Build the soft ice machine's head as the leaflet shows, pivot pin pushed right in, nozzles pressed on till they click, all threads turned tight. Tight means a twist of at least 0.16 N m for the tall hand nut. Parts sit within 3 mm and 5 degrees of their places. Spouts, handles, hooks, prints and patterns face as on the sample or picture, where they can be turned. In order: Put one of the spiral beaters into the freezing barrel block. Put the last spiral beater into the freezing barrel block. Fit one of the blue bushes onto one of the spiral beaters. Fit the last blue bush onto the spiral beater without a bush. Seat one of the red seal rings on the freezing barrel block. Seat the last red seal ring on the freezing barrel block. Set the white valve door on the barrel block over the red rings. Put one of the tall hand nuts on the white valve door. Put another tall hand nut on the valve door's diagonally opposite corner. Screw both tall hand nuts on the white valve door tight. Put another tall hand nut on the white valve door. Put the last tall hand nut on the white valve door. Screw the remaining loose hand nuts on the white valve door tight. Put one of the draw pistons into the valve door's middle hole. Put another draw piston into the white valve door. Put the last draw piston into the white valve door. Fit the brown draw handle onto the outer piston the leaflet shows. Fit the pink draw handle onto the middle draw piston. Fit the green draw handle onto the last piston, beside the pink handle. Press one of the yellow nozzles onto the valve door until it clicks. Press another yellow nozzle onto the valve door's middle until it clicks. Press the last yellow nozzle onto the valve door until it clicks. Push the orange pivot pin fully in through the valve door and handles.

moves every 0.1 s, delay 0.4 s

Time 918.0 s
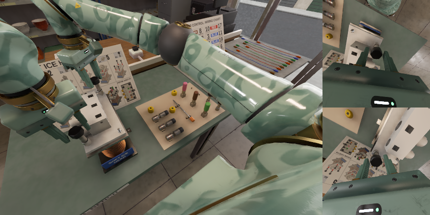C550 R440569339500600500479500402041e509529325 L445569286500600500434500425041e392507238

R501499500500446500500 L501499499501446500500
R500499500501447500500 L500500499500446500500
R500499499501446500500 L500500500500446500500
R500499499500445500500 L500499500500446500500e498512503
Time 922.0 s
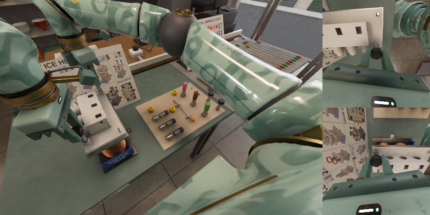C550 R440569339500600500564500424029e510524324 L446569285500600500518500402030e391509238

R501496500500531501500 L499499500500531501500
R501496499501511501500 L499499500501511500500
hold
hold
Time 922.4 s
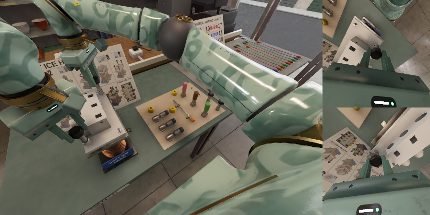C550 R440569339500600500487500401029e509527325 L446569285500600500439500421030e392506238

R501499499500500500500 L501499499500500500500
hold
hold
hold
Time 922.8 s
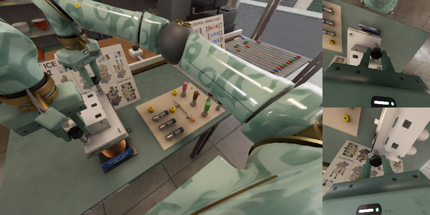C550 R440569339499600500459500409029e509529325 L446569285500600500419500441030e392505237

R501498499500496500511 L500499500500496500511
R501497499500490500500 L499499500500490500500
R501497500500472500500 L500499500501472500500
R500499500501455500500 L500500500501455500500
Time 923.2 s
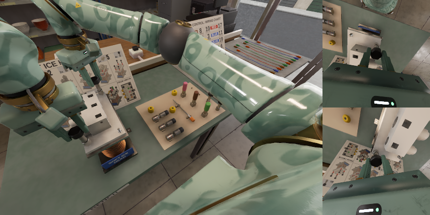C550 R440569339499600500459500409029e509529325 L446569285500600500419500441030e392505238

R500500499501447500500 L500500500500447500500
R501500499500446499500 L501499500500446500500
R501499500500446499500 L501499499500446500500
R500499500501446500500 L500499499500446500500
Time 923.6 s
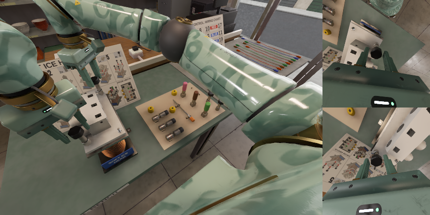C550 R440568339499600500489500401040e509527325 L445569285500600500441500419041e392506238

R500500499501446500500 L500499500500446500500
R501499499500445500500 L500500500500445500500
R501499500500446500500 L501500499500446500500
R500499500500446500500 L501499499501445500500
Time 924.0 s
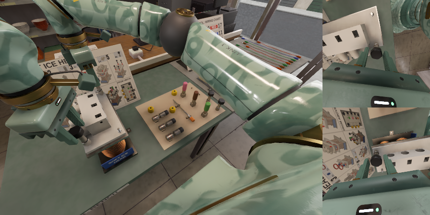C550 R440568339500600500565500424040e510524325 L445569285500600500519500402041e391508238

R500499499501446500500 L500499500501446500500
R500500499501445500500e500498500 L500500499500446500500
R501499500500446500500 L500500499500445500500
R501499500500446500500 L500500500500446500500
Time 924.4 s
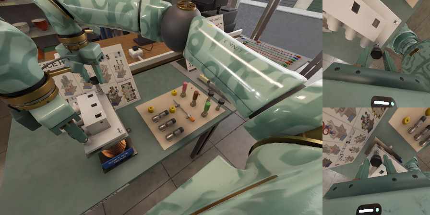C550 R440568339499600500600501508040e510520324 L445569285500600500591500458041e390512239

R500499500501445500500 L501499500500446500500
R500500499501446500500 L501499499500446500500
R500499499500446500500 L500500499500446500500
R501499500500446499500 L500500499500446500500
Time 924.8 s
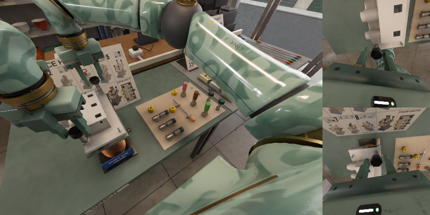C550 R440568339499600500568501573040e511519324 L445569285500600500595500530041e390514239

R501499500501446499500 L501499499500446500500e500514504
R500500499500446500500 L501499500500446500500
R500500499500446500500 L500500500500446500500
R501500500500450500480 L500500499500450500479
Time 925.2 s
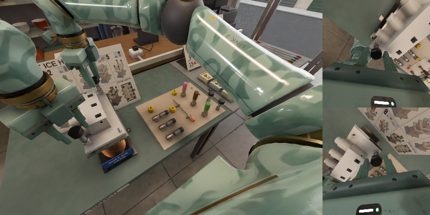C550 R440568339499600500491500600040e511516323 L445569285500600500542500591041e389518240

R500499499500472500500 L501500499500472500500
R500499499500499500500 L500500500500499500500
R500499499500525500500 L500500500500525500500
R500499499500545500500e501507502 L500500500500545500500
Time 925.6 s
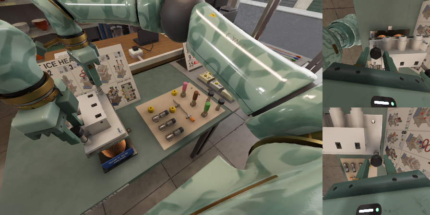C550 R440568339499600500421499561038e511515323 L445569286500600500461500592038e389524242

R500498499500553501500 L500500500500554500500
R500498499500555501500 L501500500500555500500
R500498499500555501500 L501500500500554501500
R500498500500554501500 L500500500500554501500
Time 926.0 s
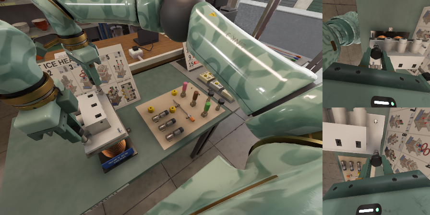C550 R440568339500600500428500569030e510514323 L445569285500600500472500596029e389524242

R500498500500554501500 L500500499500555500500
R500498500500554501500 L500499499500554500500
R500498500500555501500 L500499499500555501500
R500498500500555501500 L500499499500554501500
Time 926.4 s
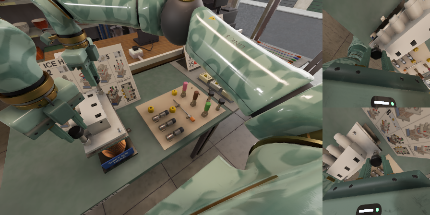C550 R440568339500600500504500600030e511517323 L445569285500600500553500585029e389519241

R500497500500555501500 L500499499500554500500
R500497500500554501500 L500499499500554501500
R500497500500554501500 L500499499500555501500
R500497500501554501500e501509502 L499499499500555500500
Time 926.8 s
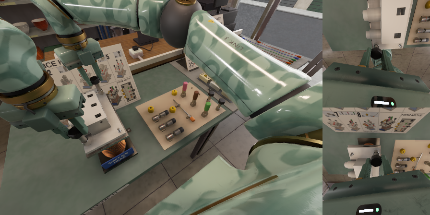C550 R440568338500600500583500556030e510519324 L446569285500600500600500507029e390513239

R500497500501555501500 L499499499500554500500
R500497500500554501500 L499499499500553501500
R500497500500554501500 L499499499500554501500
R500496500501554501500 L499499500500555500500
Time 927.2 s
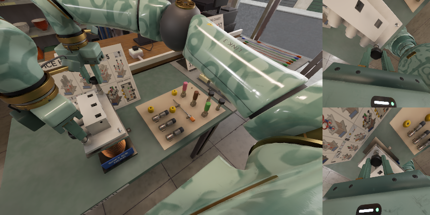C550 R440568338500600500599500486030e510520324 L446569285500600500579500438029e391511239

R500496500501554501500 L499499500500554500500
R500496500500554501500 L499499500500554501500
R500496500500555501500 L499499500500555501500
R500496500501551501500 L499499500500551500500
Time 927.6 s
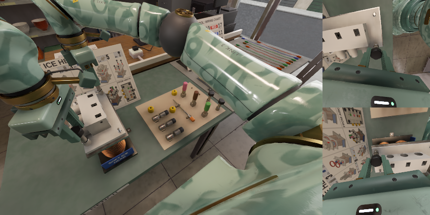C550 R440568338500600500556499417030e510524324 L446569285500600500507500400029e391508238

R500496500501530501500 L499499501500530501500
R500496500501510501500 L499499501500510501500
hold
hold
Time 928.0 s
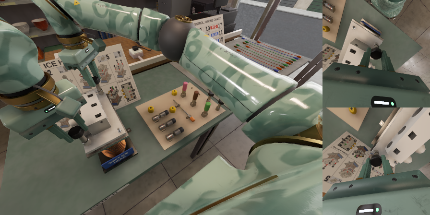C550 R440568339500600499476500403030e509527324 L446569285500600500431500427029e392505238

R500499500500500500500 L500500500500500500500
hold
hold
hold
L500500500500500500500
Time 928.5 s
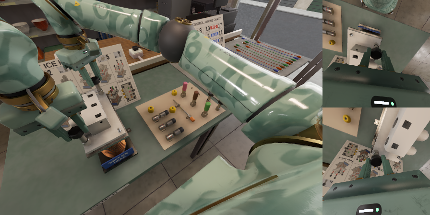C550 R440568339500600500459500409030e509528324 L446569285500600500419500441029e392505237

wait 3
R500499500500500500511 L500500500500499500511
R500498500500497500500 L500499500500497500500
R500497499501491501500 L499499501500491501500
R501497499501473501500 L500499500501472501500
R501498499500455500500 L501499499501454500500
R501499499500447499500 L500499499500447500500
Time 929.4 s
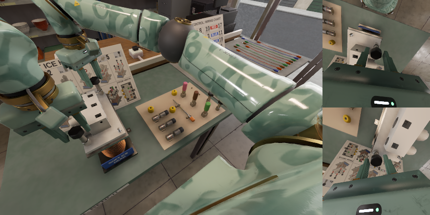C550 R440568339500600499461500408041e509527324 L445569285500600500420500440040e392505237

R500500500501446500500 L500500499500446500500
R500500500501446500500 L501500500501446500500
R501500499500446500500 L500499500501446500500
R501499499500446500500 L500499499500446500500
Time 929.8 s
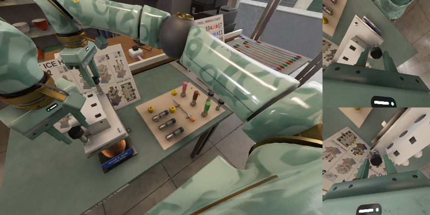C550 R440568339500600500509500400041e510525325 L445569285500600500459500409040e392506238

R500499500501446500500 L500500499500446499500
R500499500501446500500 L500500500500446500500
R500499500500446500500 L500499500500446500500
R501499500500446499500 L501499499501445500500
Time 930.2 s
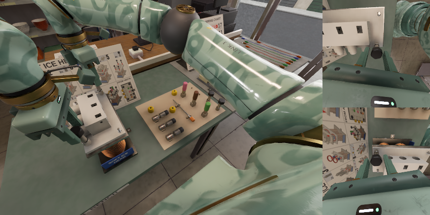C550 R440568339499600500586501449041e511521325 L445569285500600500549500413040e391508238

R501499499501446500500 L501499499501445500500
R500499499501445500500 L500500499500446500500
R501500500500445500500e500499500 L500500500500446500500
R501500500500446500500 L500500500500446500500
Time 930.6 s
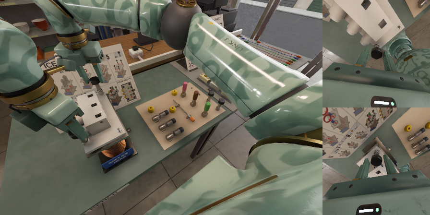C550 R440568339500600500596500529041e510519324 L445569285500600500598500478040e390511239

R500499499500446500500 L501499500500446500500
R500499499501446500500 L501499499500446500500
R500499499501446500500 L500500499500446500500
R501499500500446500500 L500500499500445500500e499513503
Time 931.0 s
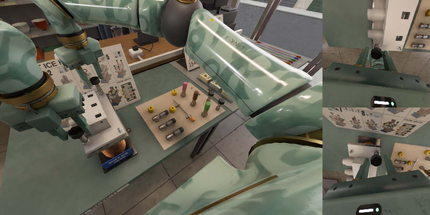C550 R440568339499600500542500591041e511517324 L445569285500600500582500558040e389515240

R501500500500445499500 L501499499500445500500
R500499500500445499500 L501500500500446500500
R500499500500450500479 L500500500500450500480
R500500499500472500500 L500500499500472500500
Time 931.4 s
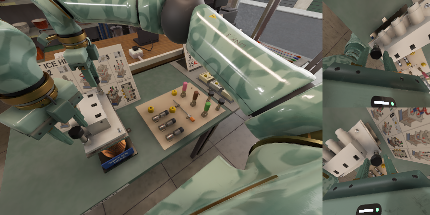C550 R440568339499600500462499592041e511515323 L445569285500600500512500599040e389520241

R501500499500498500500 L500499500500498500500
R500500499500525500500 L500499500500525500500
R500500499500545500500 L500499500500546500500
R500500499500553500500 L500499500500553500500
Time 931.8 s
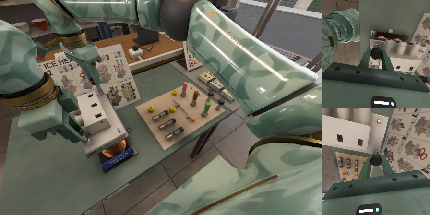C550 R440568339499600500413499550029e510514323 L445569285500600500449500586029e389523242

R500500499500555500500e501508502 L501499500500554500500
R500500500500554501500 L501499500500554500500
R500499500500554501500 L501499500500554500500
R500499500500554501500 L500499499500554500500
